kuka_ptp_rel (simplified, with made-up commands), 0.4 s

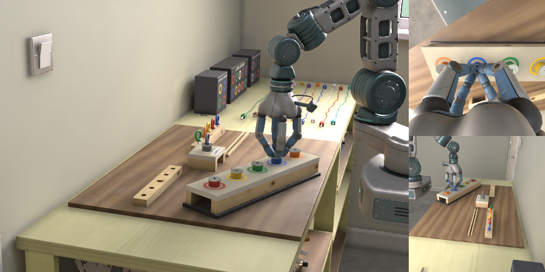R joints 51 -79 -3 133 0 50 9, 398 -1 104, 0 0 -100, 94 34 0, 11, tips 0 -13 158, 14 0 159, 0 17 158, -16 0 158. Torso joints 568. Base. Camera 112 1625 614, 27 -92 -28, -96 -29 3

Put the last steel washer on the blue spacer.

PTP_REL {A1 0.01, A2 0.02, A3 0.05, A4 0.01, A5 0.01, A6 -0.06, A7 -0.03}
GRIP(30.6)
SET_thumb({thumb_x 0.0, thumb_y -24.6, thumb_z 5.2})
SET_index({index_x 28.7, index_y 0.0, index_z 8.2})
SET_middle({middle_x 0.0, middle_y 26.8, middle_z 8.2})
SET_ring({ring_x -25.7, ring_y 0.0, ring_z 8.0})
